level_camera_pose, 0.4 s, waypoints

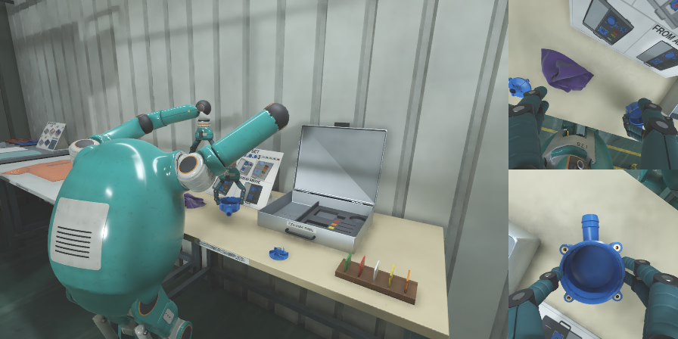R -101 420 1094, 0 99 -15, -100 0 -3, 82, tips 0 -52 146, 12 48 146, -12 46 146. L -234 269 1274, 0 100 0, 96 0 -28, 126, tips 0 75 145, 12 -74 147, -12 -74 147. Base. Camera 511, 0 25 97, 100 -1 0
R475605524500599485400500497082t500500500i500500500m500500500 L442567568500600500596500472126t500500500i500500500m500500500 B500500500

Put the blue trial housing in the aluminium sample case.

R489595525502599485401500484067t500526498i500479498m500481498
